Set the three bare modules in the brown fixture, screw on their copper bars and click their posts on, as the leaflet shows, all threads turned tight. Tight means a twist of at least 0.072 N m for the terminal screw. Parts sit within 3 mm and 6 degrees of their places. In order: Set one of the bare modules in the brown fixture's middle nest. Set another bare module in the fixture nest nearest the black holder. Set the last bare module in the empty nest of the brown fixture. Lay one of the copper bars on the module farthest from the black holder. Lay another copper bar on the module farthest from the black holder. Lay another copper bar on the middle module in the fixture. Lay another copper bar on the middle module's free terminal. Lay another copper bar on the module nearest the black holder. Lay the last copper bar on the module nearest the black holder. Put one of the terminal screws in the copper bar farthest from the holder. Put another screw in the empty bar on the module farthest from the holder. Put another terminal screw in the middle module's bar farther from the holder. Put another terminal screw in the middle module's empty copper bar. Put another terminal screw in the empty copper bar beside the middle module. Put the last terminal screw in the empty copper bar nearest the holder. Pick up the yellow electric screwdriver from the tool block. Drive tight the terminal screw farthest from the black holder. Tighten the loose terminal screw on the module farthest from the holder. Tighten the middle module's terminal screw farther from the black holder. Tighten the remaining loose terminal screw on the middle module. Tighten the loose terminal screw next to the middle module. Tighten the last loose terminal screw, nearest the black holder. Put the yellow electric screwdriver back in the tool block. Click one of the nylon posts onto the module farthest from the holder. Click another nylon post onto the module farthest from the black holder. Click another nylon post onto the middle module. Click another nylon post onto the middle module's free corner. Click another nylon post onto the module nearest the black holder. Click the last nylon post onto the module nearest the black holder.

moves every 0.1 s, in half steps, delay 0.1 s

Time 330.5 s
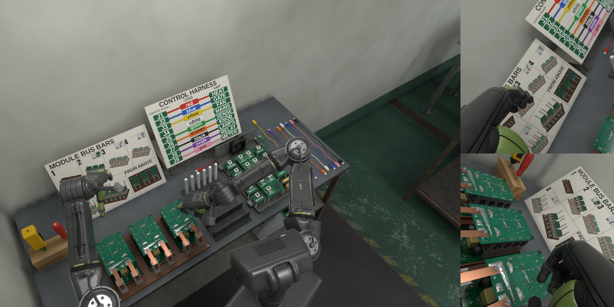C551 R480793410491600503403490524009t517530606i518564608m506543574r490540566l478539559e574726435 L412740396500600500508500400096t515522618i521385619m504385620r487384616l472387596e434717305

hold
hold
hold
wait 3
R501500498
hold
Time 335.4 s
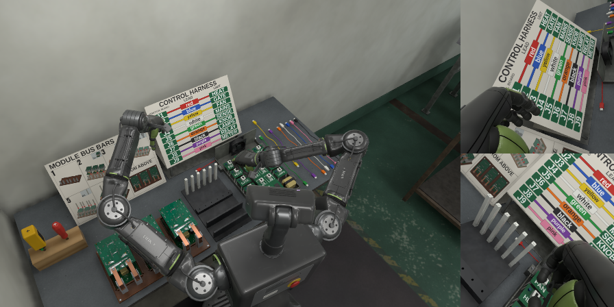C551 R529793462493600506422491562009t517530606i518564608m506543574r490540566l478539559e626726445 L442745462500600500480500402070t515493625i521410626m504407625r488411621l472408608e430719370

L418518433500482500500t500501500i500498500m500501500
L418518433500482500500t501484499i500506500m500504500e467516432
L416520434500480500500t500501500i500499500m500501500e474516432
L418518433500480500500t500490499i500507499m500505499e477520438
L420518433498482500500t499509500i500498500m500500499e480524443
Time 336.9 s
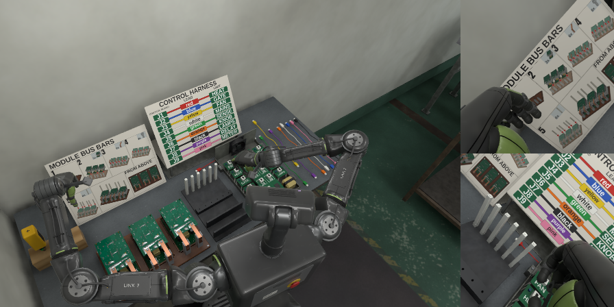C551 R529793462493600506422491562009t517530606i518564608m506543574r490540566l478539559e626726446 L374763409500600500532500405064t515493625i521414626m504413626r488413621l472410609e414737323

L419518435500480500500
L421518435500482500500
L421518435498482500500
L426516440499482502500
L434514448500484502500e500494508
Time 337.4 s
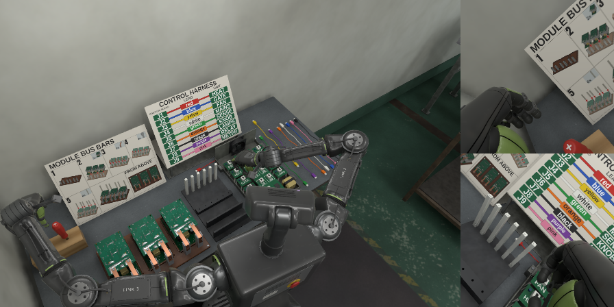C551 R529793462493600506422491562009t517530606i518564608m506543574r490540566l478539559e626726446 L352769391501600500548500412064t515493625i521414626m504413626r488413621l472410609e414740320

L451510460500488502500
L471502474
L489500488
L499498496500498500500
hold
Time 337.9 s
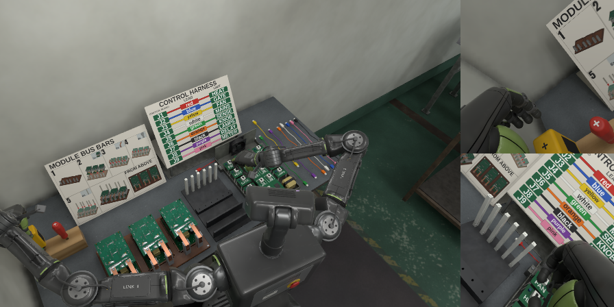C551 R529793462493600506422491562009t517530606i518564608m506543574r490540566l478539559e626726445 L342771384500600500554500416064t515493625i521414626m504413626r488413621l472410609e414739322

L504496499
hold
hold
L504496501
L507494502
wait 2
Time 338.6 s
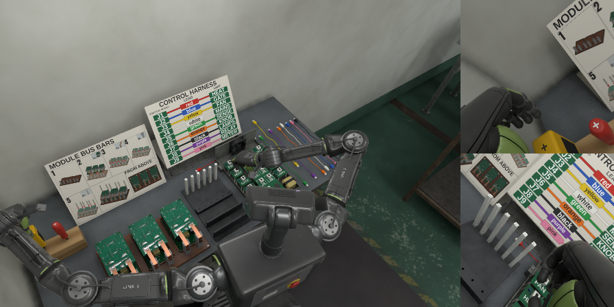C551 R529793462493600506422491562009t517530606i518564608m506543574r490540566l478539559e626726446 L342771384500600500555500416064t515493625i521414626m504413626r488413621l472410609e414739322

L503498497
L499508494
L494522491
L489538488
L489548488
L494552491500498500500
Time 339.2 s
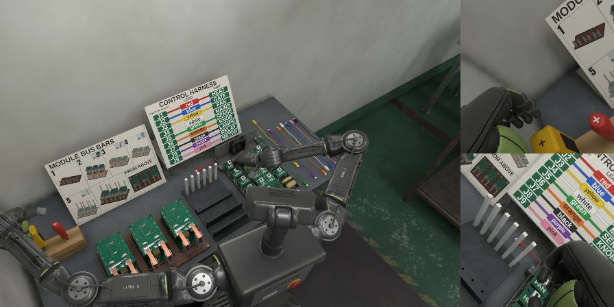C551 R529793462493600506422491562009t517530606i518564608m506543574r490540566l478539559e626726446 L340777382500600500555500416064t515493625i521414626m504413626r488413621l472410609e414742322

L501550496
L504540499
L504528499
L502514500
hold
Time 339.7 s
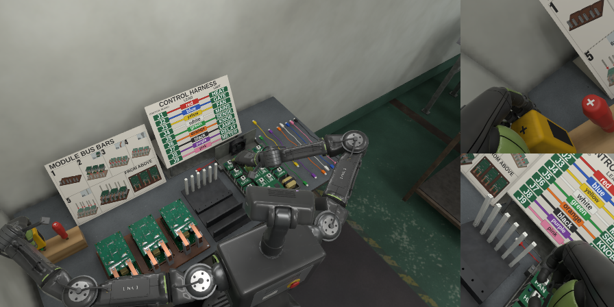C551 R529793462493600506422491562009t517530606i518564608m506543574r490540566l478539559e626726445 L340789382500600500555500417064t515493625i521414626m504413626r488413621l472410609e414745320

hold
L504496499t500496500i500503500m500505500r500505500l500506500
hold
Lm500505500r500505500l500505500
Lt500497500i500504500m500505500r500505500l500505500
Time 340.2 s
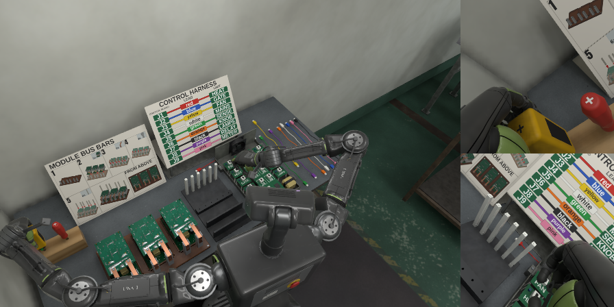C551 R529793462493600506422491562009t517530606i518564608m506543574r490540566l478539559e626726445 L339789382500600500555500417057t515489625i521416626m504417626r488417621l472416609e414745320

Lt500497500m500506500r500505500l500506500
Lt500497500i500504500m500506500r500505500
Lt500496500i500505500m500506500r500505500l500505500
Lt500496500i500506500m500506500r500505500l500506500
Lt500496500i500506500m500506500r500505500l500506500
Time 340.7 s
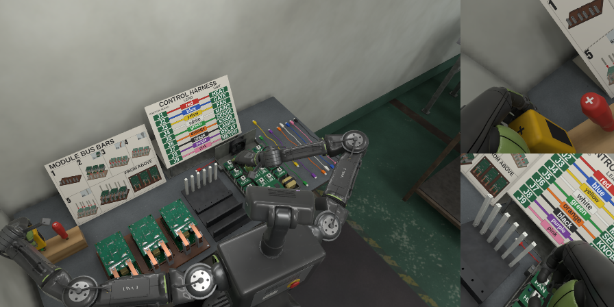C551 R529793462493600506422491562009t517530606i518564608m506543574r490540566l478539559e626726446 L339789382500600500555500417047t515485625i521422626m504425626r488424621l472423609e414745320

Lt500496500i500507500m500501500r500505500l500506500
Lt500495500i500507500r500505500l500505500
Lt500500499i500507499m500499499r500504500l500505500
Lt501491499m500504499r500505500l500503500
Lt502474493i499514496m500509497
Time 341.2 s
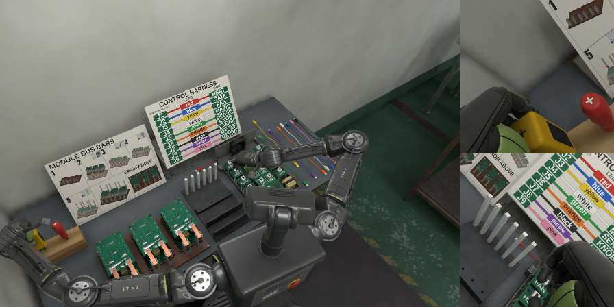C551 R529793462493600506422491562009t517530606i518564608m506543574r490540566l478539559e626726446 L339789382500600500555500417040t515483625i521429626m504427625r488431621l472432609e414745320

Lt504459486i499521493m500512496
Lt505457483i499523492m500512496
Lt505457484i499525492m501514496r500502500l500501500
Li499526491l500502500
Lt504459483i500527491m501515495
Lt504459483
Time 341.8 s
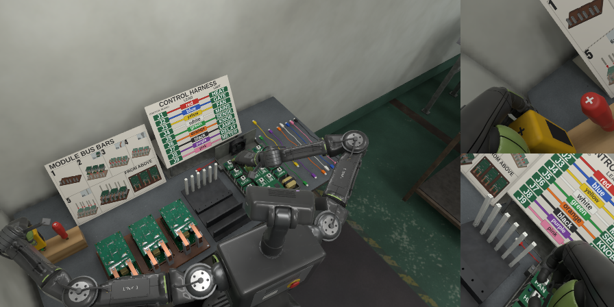C551 R529793462493600506422491562009t517530606i518564608m506543574r490540566l478539559e626726445 L339789382500600500555500417035t515479624i520428626m504428625r488436621l472434609e414745320

hold
L504494499
L504484499
L504470499
L504446499
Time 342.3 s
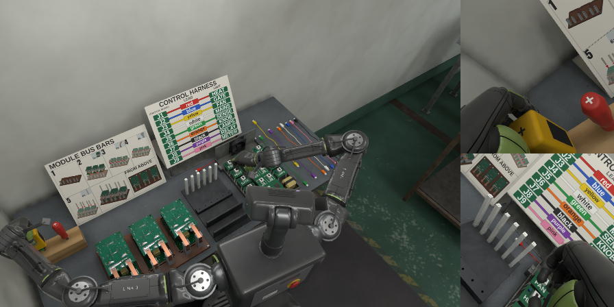C551 R529793462493600506422491562009t517530606i518564608m506543574r490540566l478539559e626726445 L339789382500600500555500417035t515479624i522428626m504428625r488436621l473434609e414745320

L504426499
L504418499
L508420498500502502500
L521422495500508500500e505470505
L538426489500514500500
